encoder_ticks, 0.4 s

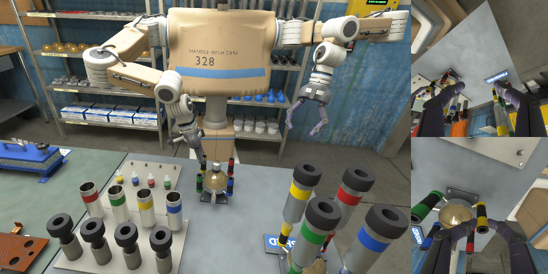R joints 79 23 -98 104 -61 -6 -17, 318 -69 855, -7 34 -94, -99 -9 4, 11, tips 0 -9 143, 0 19 145. L joints 109 57 -99 138 -72 -3 42, 342 250 1000, 27 -22 -94, 65 76 0, 54, tips 0 36 146, 0 -35 147. Torso joints 528. Base. Camera 950 -104 1357, -84 5 -54, 4 100 3
2948,2305,932,3237,1354,1978,1857,11,0,-9,143,0,19,145,3285,2691,925,3615,1232,2020,2522,54,0,36,146,0,-35,147,528,0,0,2048

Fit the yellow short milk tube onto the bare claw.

2948,2304,931,3243,1348,1973,1866,0,0,23,122,0,-33,107,3288,2691,926,3616,1231,2022,2524,54,0,36,145,0,-36,147,527,0,0,2048
